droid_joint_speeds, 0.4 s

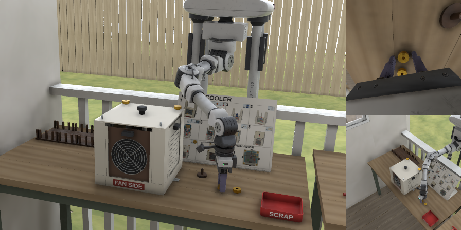R joints 19 86 -107 62 -85 74 118, 866 127 19, 0 0 -100, -97 -26 0, 44. Torso joints 656. Base. Camera 2144 283 658, -92 -25 -29, -27 96 3

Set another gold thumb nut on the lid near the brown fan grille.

[-0.01, -0.01, -0.01, -0.01, -0.02, -0.01, 0.01, 0.79, 0.000, 0.000, 0.000, 0.000]
